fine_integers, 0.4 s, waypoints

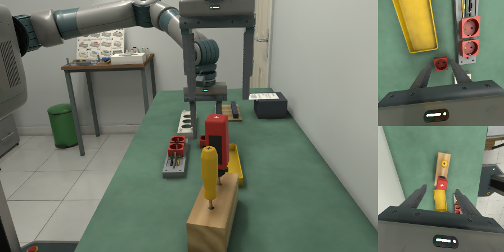R 716 -239 278, 0 0 -100, -98 22 0, 94. L 688 98 41, 0 0 -100, -100 0 0, 63. Base. Camera 697 -825 443, -6 93 -37, 100 5 -4
71591,-23908,27810,-19641,24504,20,9364,68771,9837,4108,-22165,22236,-46,6253,0,0,0

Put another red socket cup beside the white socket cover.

71558,-23919,27831,-19629,24503,-63,9364,63550,4575,8019,-22256,22190,-40,6253,65,-48,-2
